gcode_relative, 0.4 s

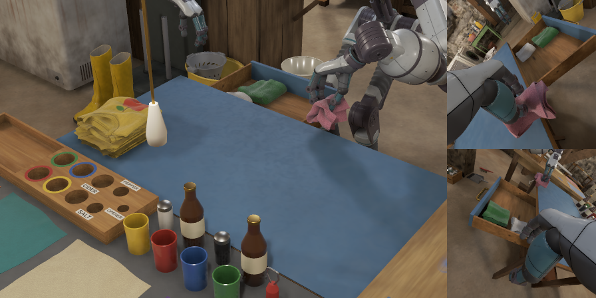R 676 -328 887, 0 0 -100, 19 98 0, 79, tips 21 8 153, 30 107 155, 6 107 155. L 800 317 885, 19 -1 -98, 3 100 0, 12, tips 22 -45 152, 30 -77 154, 6 -77 154. Base. Camera 2213 1158 1805, -63 -55 -55, -65 76 -3

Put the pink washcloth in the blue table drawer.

T2 G91 G1 X-34.1 Y-40.4 Z-2.9 A0.0 B0.1 C1.0 S0.5
T2 M100 (thumb) 0.9 -1.2 -0.7
